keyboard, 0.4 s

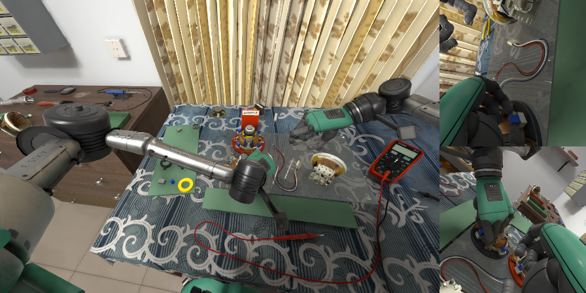R 210 367 323, -34 94 1, -94 -34 3, 22, tips 17 21 106, 17 73 108, 6 44 74, -10 40 66, -22 39 59. L 77 445 281, -24 90 36, -80 3 -60, 10, tips 17 -29 106, 18 -65 108, 6 -44 73, -10 -40 63, -21 -39 57. Base. Head 18 36. Camera 473, -5 73 68, 100 6 0

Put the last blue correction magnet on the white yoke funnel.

L> r23 s1 x1 middle 0 1 1 ring 0 -1 1 little 0 0 1
